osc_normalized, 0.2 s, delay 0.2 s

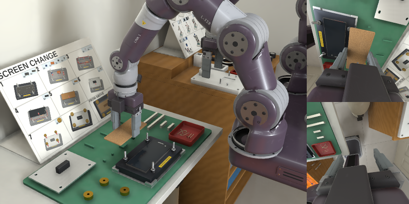R 345 -187 177, 0 0 -100, 0 -100 0, 94. L 443 205 98, 1 1 -100, 100 1 1, 61. Base. Camera -127 947 682, 47 -75 -47, -84 -54 1

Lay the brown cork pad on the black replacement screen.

[-0.003, 0.000, 0.001, 0.000, 0.000, 0.000, -1.00, -0.174, 0.001, -0.111, 0.000, 0.000, 0.000, -0.19, 0.000, 0.000, 0.000]
